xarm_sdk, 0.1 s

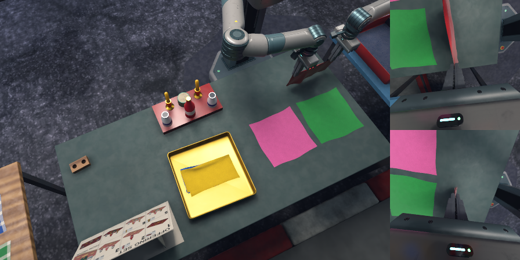R 534 -111 150, -1 0 -100, -100 1 1, 2. L 538 103 150, -1 0 -100, -100 1 1, 2. Base. Camera 1063 -849 1274, -38 13 -92, 41 91 -4
right.set_servo_cartesian([534.3, -111.3, 149.9, 179.4, 0.1, -90.4])
right.set_gripper_position(14)
left.set_servo_cartesian([537.6, 102.7, 150.4, 179.3, 0.0, -90.3])
left.set_gripper_position(14)
base.move(0.0, 0.0, 0.0)

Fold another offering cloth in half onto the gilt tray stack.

right.set_servo_cartesian([584.3, -112.1, 163.9, 179.9, 0.1, -90.5])
right.set_gripper_position(20)
left.set_servo_cartesian([587.7, 102.2, 164.2, 179.7, 0.0, -90.3])
left.set_gripper_position(20)
base.move(0.0, -0.1, 0.0)
